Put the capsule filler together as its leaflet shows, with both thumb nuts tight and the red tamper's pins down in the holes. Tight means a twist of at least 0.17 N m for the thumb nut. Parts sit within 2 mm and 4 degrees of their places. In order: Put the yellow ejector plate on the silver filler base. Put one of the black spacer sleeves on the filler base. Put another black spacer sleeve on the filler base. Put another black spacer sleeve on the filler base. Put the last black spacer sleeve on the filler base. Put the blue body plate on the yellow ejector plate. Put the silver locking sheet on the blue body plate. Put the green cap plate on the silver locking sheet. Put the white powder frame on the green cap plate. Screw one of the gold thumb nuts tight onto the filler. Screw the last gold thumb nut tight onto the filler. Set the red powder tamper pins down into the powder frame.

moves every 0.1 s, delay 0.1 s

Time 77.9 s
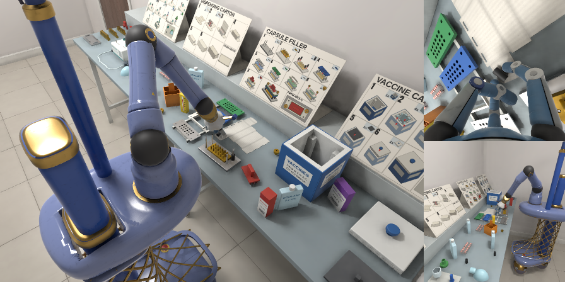C544 R510721495528586542452550428035t500528602i521512647m479512647e445599465

R502503498
R503502498
R504501498
R504501497501500500500
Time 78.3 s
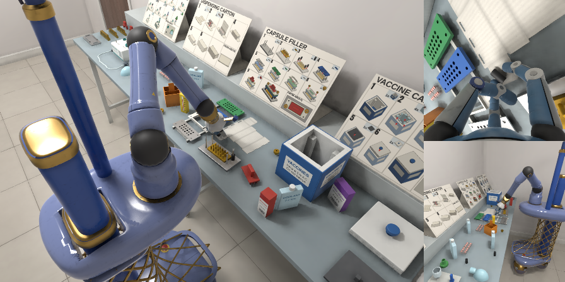C544 R511722494528587542452550428035t500528602i521512647m479512647e446600466

R504501497502500499500
R503501497503500498500
R502501497503500498500
R502501497503500498500
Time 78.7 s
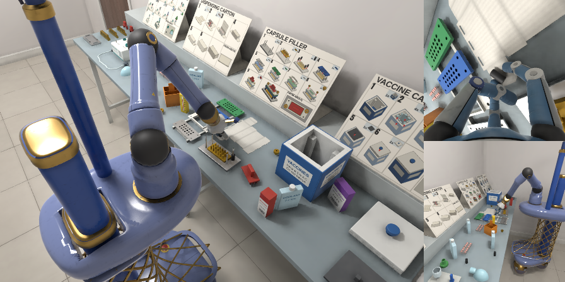C544 R513722493530584545453554430035t500528602i521512647m479512647e445603468

R502501497504500497500
R499500498505500497500
R496500499505500497500
R496501499503500497500
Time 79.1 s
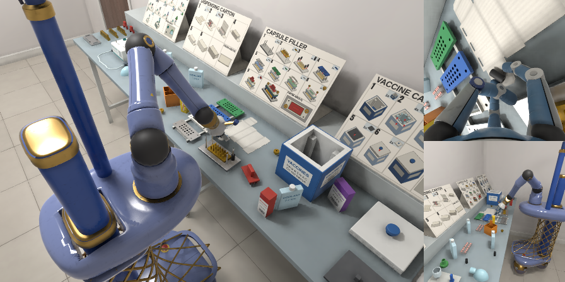C544 R513722492533580550456560434035t500528602i521512647m479512647e441608470

R497501500
R498500500501500500500m499500500
hold
hold
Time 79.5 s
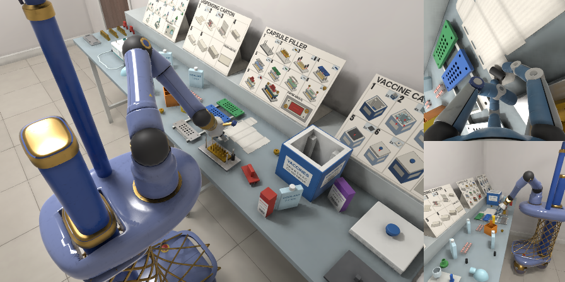C544 R512722492534579551456562435035t500528602i521512647m479512647e439609470

hold
R501500501500494500500
R501500501500488500500i501501499
R502501501500485500500
R501501501500486500500i501500500
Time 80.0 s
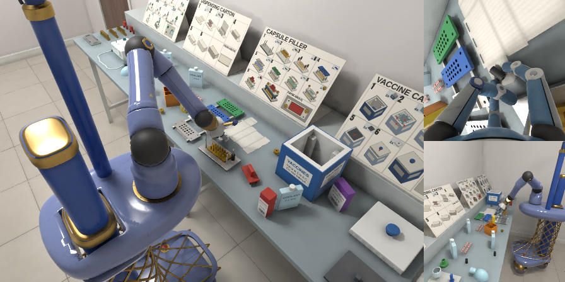C544 R512722492528579555464562430035t500528602i521512646m478512647e444611472

R501500501500491500500m501501500
Ri500500501m501502500
Rm501503501
Ri499501501m501504501
